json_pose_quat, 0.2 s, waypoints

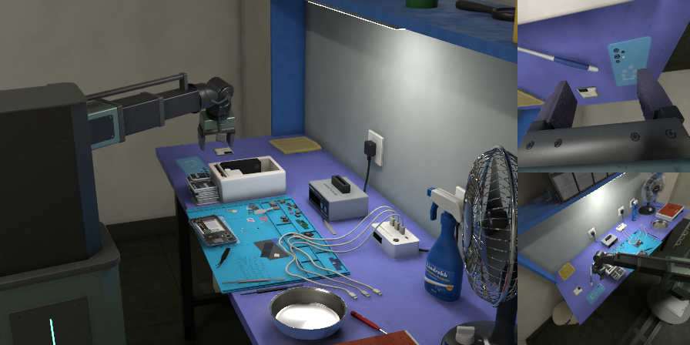R 363 -580 110, 34 -4 -94, 8 100 -1, 76. Camera -1479 70 762, 86 -37 -36, -40 -92 -1
{"arm": {"position": [0.363, -0.580, 0.110], "rotation": [0.175, 0.037, 0.984, -0.012], "gripper": 0.076}}

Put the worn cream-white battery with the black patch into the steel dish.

{"arm": {"position": [0.422, -0.607, 0.114], "rotation": [0.209, 0.042, 0.977, -0.014]}}
